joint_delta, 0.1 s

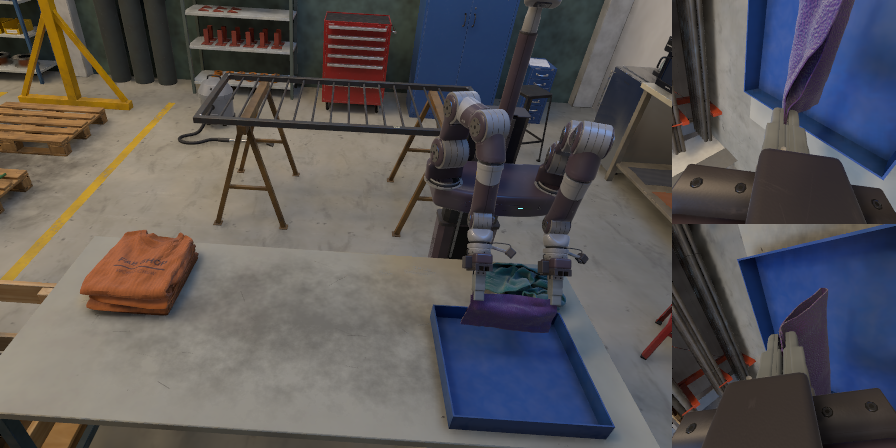R joints -16 6 68 96 20 -33 85, 463 -117 1041, 67 0 -74, -74 1 -67, 6. L joints -18 42 15 131 16 -49 -87, 458 107 1038, 67 -1 -74, -74 1 -67, 3. Torso joints 879. Base. Camera 1418 -529 1952, -81 -1 -58, -5 100 5

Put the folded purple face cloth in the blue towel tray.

R500496502504499497502494 L498498501503502497501503 B512504500
